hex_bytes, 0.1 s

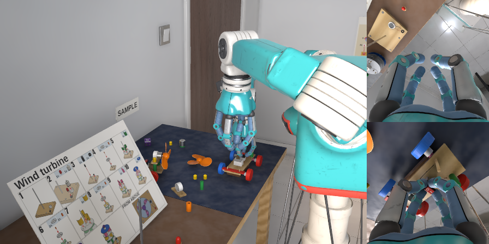R 208 627 1262, 0 100 1, 88 0 -47, 14, tips 0 -10 123, 10 0 123, 0 18 123, -12 0 123. L 110 362 781, -1 100 1, 48 0 88, 18, tips 0 16 123, 16 0 124, 0 -16 123, -16 0 124. Base. Camera 689, 0 37 93, 100 1 0

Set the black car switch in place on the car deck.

8007FC8017FF80180EFFA8007C681A85980682D7FA8538207BF80682D800800800800800800DB1800800800800800800800800800800800800800800800
